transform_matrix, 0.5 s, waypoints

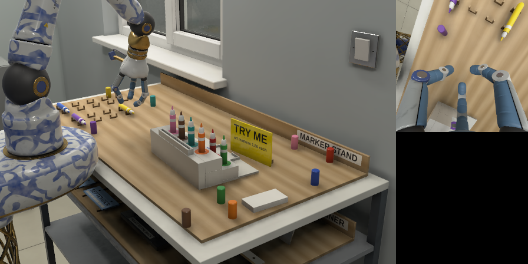R 412 155 126, -10 25 -96, 99 -7 -13, 37, tips 0 -27 146, 23 13 146, -23 13 146. Base. Camera -270 -1221 612, 53 77 -37, 82 -57 -2
matrix: 0.099 0.990 -0.104 0.412 0.964 -0.070 0.255 0.155 0.245 -0.125 -0.961 0.126; gripper: 0.037; thumb: 0.000 -0.027 0.146; index: 0.023 0.013 0.146; middle: -0.023 0.013 0.146
base: 0.000 0.000 0.000

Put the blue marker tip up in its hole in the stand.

matrix: -0.241 0.970 -0.009 0.358 0.830 0.211 0.516 0.340 0.503 0.117 -0.857 0.104; thumb: 0.000 -0.026 0.146
